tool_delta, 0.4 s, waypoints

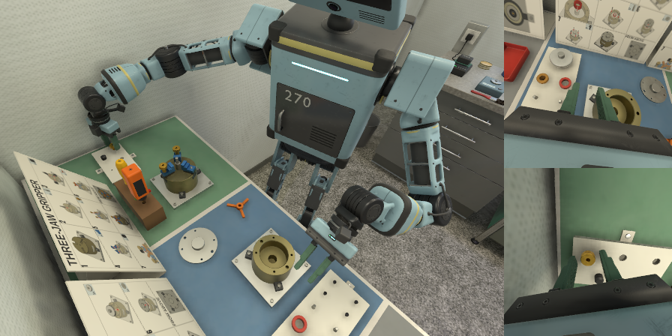R -523 732 778, -1 100 0, 89 0 -45, 42. L 164 621 243, -57 64 -51, -67 0 74, 32. Base. Camera 771, 4 73 68, 100 -5 0

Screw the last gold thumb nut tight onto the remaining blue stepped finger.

R500500505499500500500 L500500499 B500500500
